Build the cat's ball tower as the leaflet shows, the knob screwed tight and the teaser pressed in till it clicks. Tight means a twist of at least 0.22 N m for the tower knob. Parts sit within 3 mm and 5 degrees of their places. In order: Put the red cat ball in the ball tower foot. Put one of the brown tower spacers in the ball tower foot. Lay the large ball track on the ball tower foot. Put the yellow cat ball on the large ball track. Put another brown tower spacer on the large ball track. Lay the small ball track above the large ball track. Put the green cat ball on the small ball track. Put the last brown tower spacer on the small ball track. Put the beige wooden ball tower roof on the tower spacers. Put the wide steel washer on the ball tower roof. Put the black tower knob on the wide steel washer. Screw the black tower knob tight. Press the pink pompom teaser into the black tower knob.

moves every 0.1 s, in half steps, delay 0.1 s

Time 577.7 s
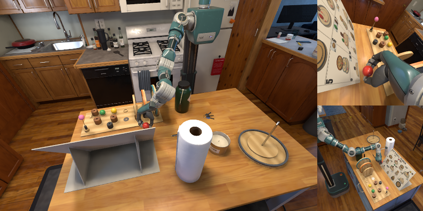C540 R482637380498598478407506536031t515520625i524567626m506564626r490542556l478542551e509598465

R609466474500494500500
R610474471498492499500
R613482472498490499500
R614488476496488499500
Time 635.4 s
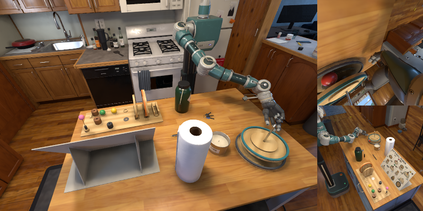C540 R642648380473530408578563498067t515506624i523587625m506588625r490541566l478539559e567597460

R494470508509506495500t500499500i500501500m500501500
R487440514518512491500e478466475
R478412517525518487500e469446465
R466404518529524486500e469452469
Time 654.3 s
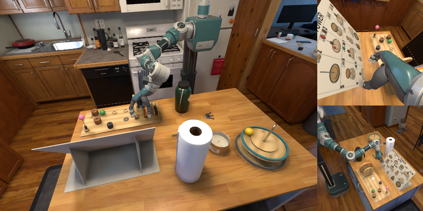C540 R470621380502590456407518533072t515503624i524590625m506590626r490540566l479539559e476587472

R400514559497518503500
R403516562497520505500
R406518564497520505500
R408520565500520506500
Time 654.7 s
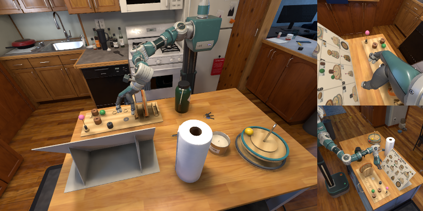C540 R449624391494589454412517545072t515503624i524590625m506590626r490540566l479539559e465584484

R409522567500522506500
R412524570498524509500
R414526572499524511500
R417526573499524511500
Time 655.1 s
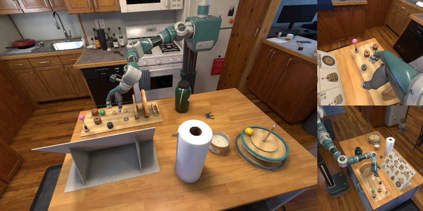C540 R429630405482588455419513558072t515503624i524590625m506590626r490540566l479539559e458580494

R417530573501524510500
R419532575501524512500
R424532575502526514500
R429532574500526515500
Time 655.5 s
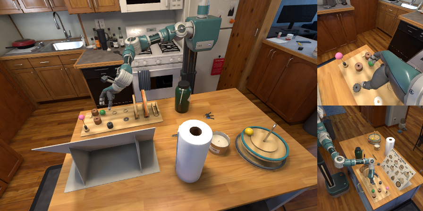C540 R411636420468586460429507571072t515503624i524590625m506590626r490540566l479539559e454575501

R436532568499524513500
R445534555501520510500
R453534540502516508500
R465534522502510506500
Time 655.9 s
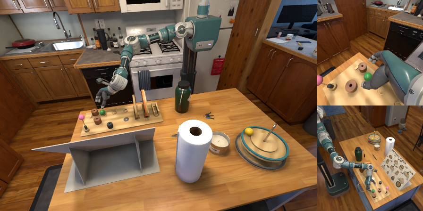C540 R397644433454582467442501582072t515503624i524590625m506590626r490540566l479539559e453576504

R476530509
R488518503499502502500
hold
hold
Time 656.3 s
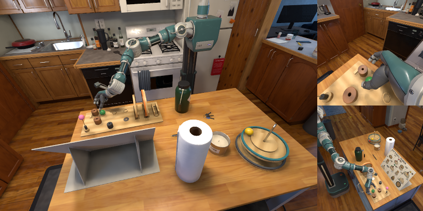C540 R393648434452582468444500583072t515503624i524590625m506590626r490540566l479539559e454579502

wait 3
R502498501
R504496501
hold
hold
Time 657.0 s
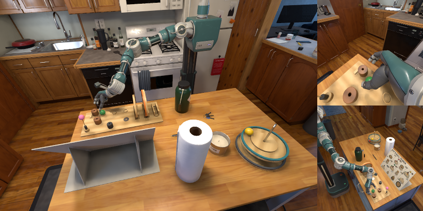C540 R393648434452581468444500583072t515503624i524590625m506590626r490540566l479539559e455580502

R501498504
hold
R497504503t500505500i500495500m500495500
R490514503502502499500e511516480
R484524500t500505500m500495500e516528475
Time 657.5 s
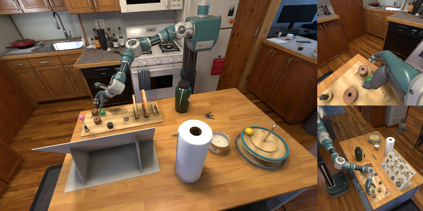C540 R392649434452582468444500583068t515505624i524588625m506588626r490540566l479539559e455580502

R477530498502502501500t500505500i500495500m500495500
R477532500t500505500i500495500m500495500
R481528497i500495500m500495500
R487522497500500500500t500504500i500495500m500495500
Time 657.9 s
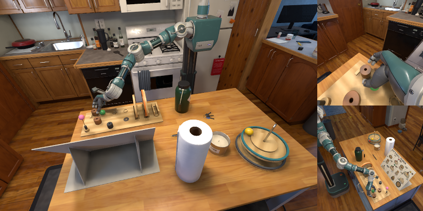C540 R388655433451582470445498584056t515511624i524582625m506582626r490540566l479539559e458586497

R491518498t500504500i500495500m500495500
R494508500t500504500i500495500m500495500
Rt500504500i500495500m500495500
R503498503t500504500i500495500m500494500
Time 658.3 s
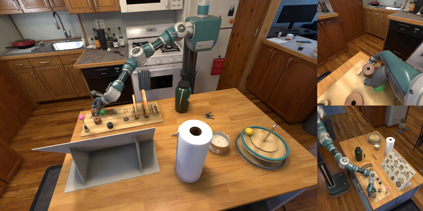C540 R385659432452582470445498583045t515516624i524576625m506576626r490540566l479539559e462590493

Rt500504500i500495500m500494500
Rt500504500i500495500m500494500
Rt500499500i500494500m500500499
Rt500504500i500498500m500498499
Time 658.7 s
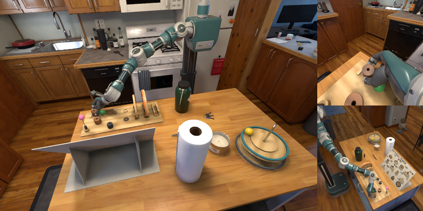C540 R385659432452582470445498583038t515518625i524571626m506571626r490540566l479539559e462590493

Rt501513498i499495499m500494498r500500498l500500499
Rt501522495i499492497m500490497r500500497l501500497
Rt501523494i498490497m500489496
Rt501523494i498489497m500488496r500500497
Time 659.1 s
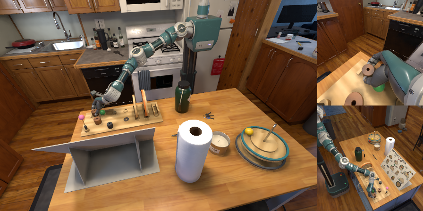C540 R385659432452582470445498583035t515520624i524570625m506570625r490540564l479539558e462590493

Rr500500497l501500498
Rl501500498
Rr500500497l500500498
Rr500500497l500500498
hold
Rr500501498l500501498
R504496507
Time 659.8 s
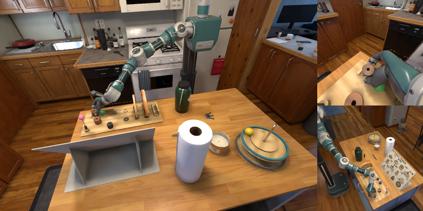C540 R385659432452582470445498583035t515520624i523570625m507570625r491540559l479539553e462590493

hold
Rr499501499l500501499
hold
hold
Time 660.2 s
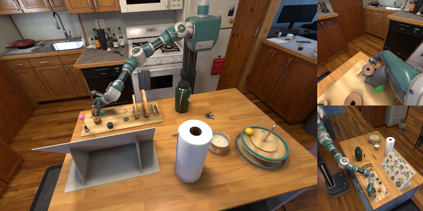C540 R386659432452582470445498583035t515520624i523570625m507570625r490541557l478541552e461590493

R504480501r500501499l500501499
R506462498499498498500
R512442492501494496500
R522434483502488493500
R539426468504484491500
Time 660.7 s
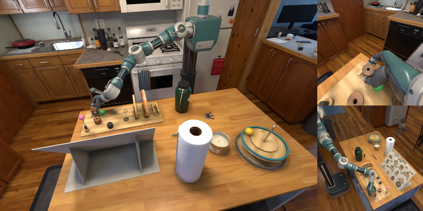C540 R386653431453583469444499583035t515520624i523570625m507570625r490542556l478542551e459586495

R553428458506480490500
R568434448506476490500
R580444444505476488500
R588454442504476491500
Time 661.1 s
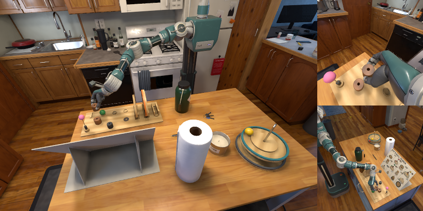C540 R396639422463587467433500574035t515520624i523570625m507570625r490542556l478542551e457580497

R594462442504474491500
R597468446502474493500
R600470449502476493500e512502476
R602476450502476493500
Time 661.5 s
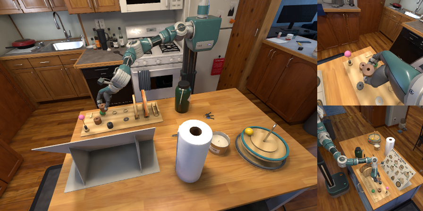C540 R415631410475590464421503561035t515520624i523570625m507570625r490542556l478542551e458579495

R605476452502474493500
R606480456502474493500
R607478458502474493500
R608480461502474493500
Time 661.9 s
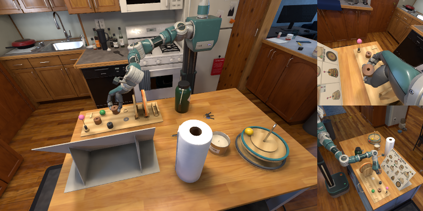C540 R439626398487592462411506545035t515520624i523570625m507570625r490542556l478542551e462582488

R608480463501474496500
R609480465501474496500
R611480467500474494500
R612480469500472494500e528506465
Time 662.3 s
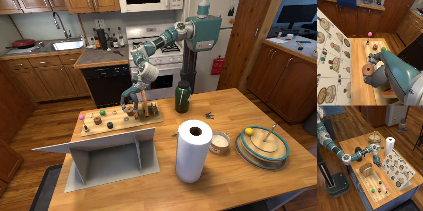C540 R459623391496592462405508530035t515520624i523570625m507570625r490542556l478542551e466584483

R612478471501472496500e530502465
R611478473501472496500
R611478475500472494500
R612476477500472494500
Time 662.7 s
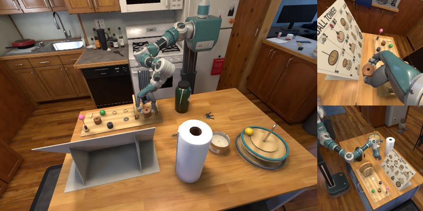C540 R482618384507593463401512511035t515520624i523570625m507570625r490542556l478542551e472585475

R612474477498472494500
R612474479499470496500
R612472479499470496500e544496463
R612472479498470494500
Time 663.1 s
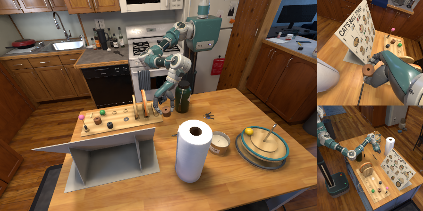C540 R505614379518592466402515491035t515520624i523570625m507570625r490542556l478542551e481587468

R612470479496472495500
R612472479496472495500
R612470479495470497500
R612472479495470497500
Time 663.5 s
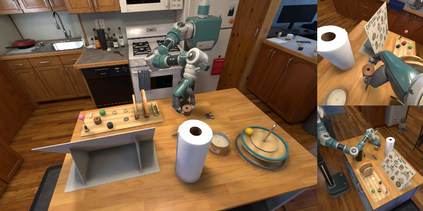C540 R529608374527591469406518471035t515520624i523570625m507570625r490542556l478542551e491586460

R612472479495472497500e560488469
R614474476493474496500e562482468
R614474476491474498500
R614478476491474498500
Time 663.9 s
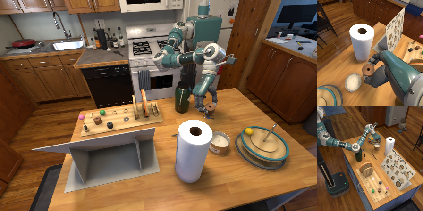C540 R552603369535590472414518452035t515520624i523570625m507570625r490542556l478542551e503583453

R614482476491476498500
R614486478489478499500
R615492480488478501500
R617496480486480502500e578486489
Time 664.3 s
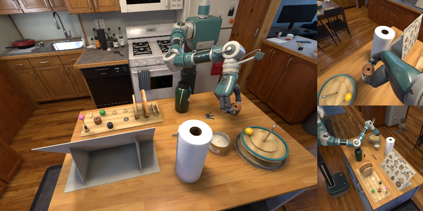C540 R575599363540588474424515437035t515520624i523570625m507570625r490542556l478542551e519581449

R615502482484482502500
R613508487484484502500
R606514491487486504500
R594518494487490504500
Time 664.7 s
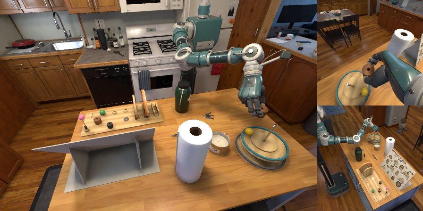C540 R599599359542586471433507426035t515520624i523570625m507570625r490542556l478542551e535579447

R581522498487492504500
R561526502490494503500
R542530503492496502500t501522495i500489498m499487496r500501499
R526532503
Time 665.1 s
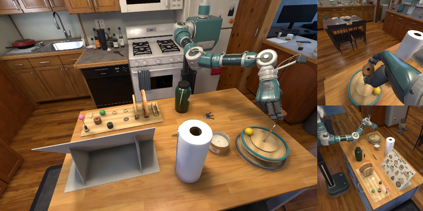C540 R615603358541585467438499421035t515520624i523570625m507570625r490542556l478542551e548580448

R514530504
R507516504e507498502
Re506492498
hold
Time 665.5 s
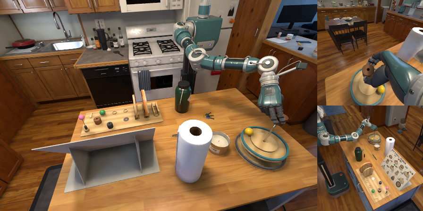C540 R619609358541584465439497421035t515519624i525569626m506569625r490543556l478542551e551581449

hold
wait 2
R499498502
hold
hold
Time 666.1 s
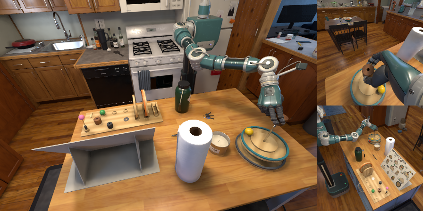C540 R619609357541584465439497421035t515519624i525569626m506569625r490543556l478542551e551581449

hold
R500506506
R500514508498500501500t503523495
R500520506
R501520504
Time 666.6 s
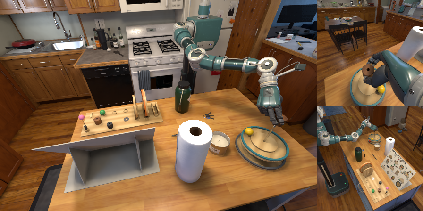C540 R618611358541584465439497421035t515519624i525569626m506569625r490543556l478542551e550583449

R501524504
R501532504
R501548504
R501566504
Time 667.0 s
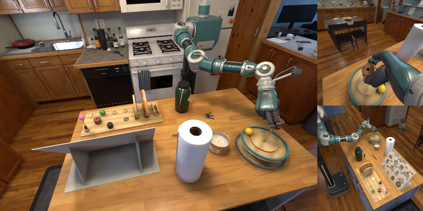C540 R618616358541584465439497421035t516519624i525569626m506569625r490543556l478542551e550585450

R501576504
R502580506
R501574504
R501566504
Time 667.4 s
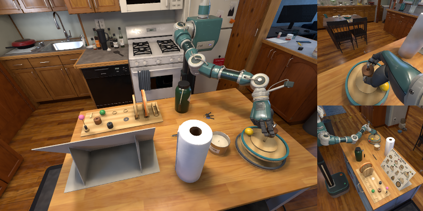C540 R618631358541584465439497421035t516519624i525569626m506569625r490543556l478542551e552591452

R501546504t500523495m500489496
R502528506
R501510504
hold
